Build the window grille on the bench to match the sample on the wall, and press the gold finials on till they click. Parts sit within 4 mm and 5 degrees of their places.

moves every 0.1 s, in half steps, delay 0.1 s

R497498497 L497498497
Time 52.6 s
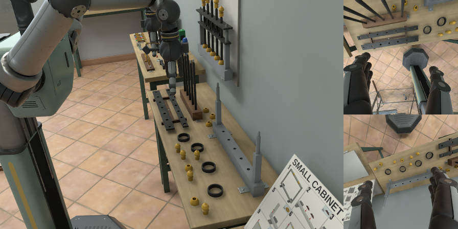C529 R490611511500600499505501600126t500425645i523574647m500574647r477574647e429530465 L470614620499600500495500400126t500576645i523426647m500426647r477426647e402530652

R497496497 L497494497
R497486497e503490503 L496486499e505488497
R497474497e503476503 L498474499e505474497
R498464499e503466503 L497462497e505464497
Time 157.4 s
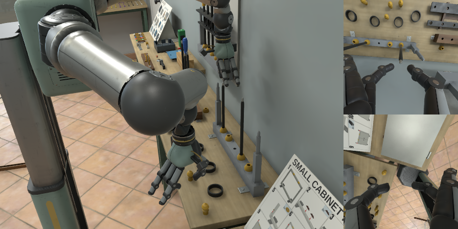C529 R495654428500600500417500445044t500468629i523596635m500530631r477602629e484556361 L540632561500600499481501598031t500525645i523399630m500476647r477400631e480534596

Lt500545500m500455499
Lt500535497m500465496
hold
Lt500512496
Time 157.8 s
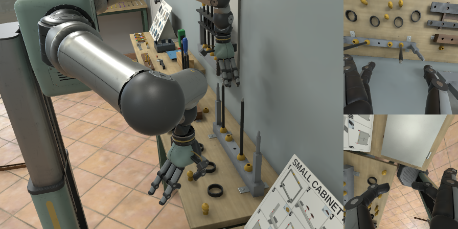C529 R495654428500600500417500445044t500468629i523596635m500530631r477602629e484556361 L540632561500600499481501598119t500567648i523399630m500430648r477400631e480534596

hold
L495498503t500503498m500500499r500498498
L484506512501500498500t500498499m500504500
L470516524t500493499m500508499
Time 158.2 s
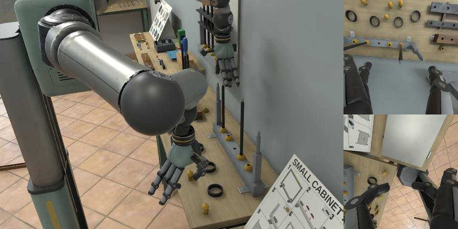C529 R496654428500600500416500445044t500468629i523596635m500530631r477602629e484556361 L539632561500600499481501598126t500574645i523399630m500427647r477400632e480534597

L458526535501498498500t500491500m500510500r500497497
L449530543499498497500t500489500m500511500
L443534547499498496500t500491500m500510500
L443536547499496496500t500492500m500511500
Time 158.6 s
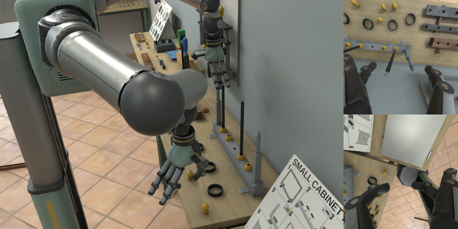C529 R495654428500600500417500445044t500468629i523596635m500530631r477602629e484556361 L530638569502600499480501598107t500564645i523399630m500439647r477401632e473537605

L441538549t500494500m500511500
L443536547499498497500t500494500m500511500e451514543
L443536547501498496500t500494499m500511497
L445536548501496496500t500493499m500511492
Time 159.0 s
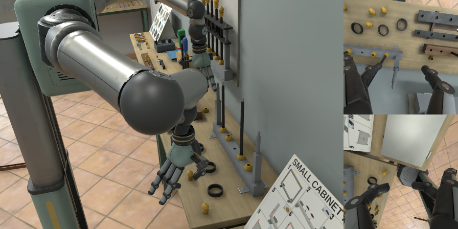C529 R495654428500600500416500445044t500468629i523596635m500530631r477602629e484556361 L518646579504600499478502597087t500556646i523399630m500452647r477401632e462541616

L453542550499496497500t500492499m500511488
L463546553499498496500t500491499m500510487
L477550554499498496500t500491496m500504493
L489552555501496496500t500491493m500504495
